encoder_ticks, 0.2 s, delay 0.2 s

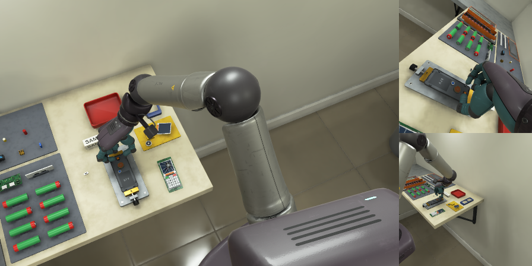R joints 3 40 10 94 -139 -52 80, 514 155 41, -15 3 -99, 18 98 0, 13, tips 17 26 106, 18 65 107, 6 44 74, -10 40 66, -21 39 59. Torso joints 647. Base. Camera -17 304 1089, 39 -31 -87, -58 -81 3
2082,2498,2159,3115,470,1453,2963,13,17,26,106,18,65,107,6,44,74,-10,40,66,-21,39,59,647,0,0,2048

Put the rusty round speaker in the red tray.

2079,2504,2160,3111,473,1460,2962,13,17,27,107,17,67,108,6,44,75,-10,40,67,-21,39,60,647,0,0,2048
